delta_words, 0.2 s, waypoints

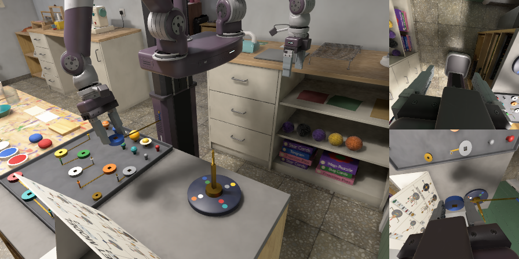R -262 400 654, 30 93 -21, 56 0 83, 47. L 352 338 970, 0 100 0, -67 0 -74, 94. Base. Camera 621, -3 51 86, 100 6 0

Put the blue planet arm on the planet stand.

R right 66 up 1 near 13 ccw 18 tipright 1 close 10 L right 0 tipaway 0 B500500500
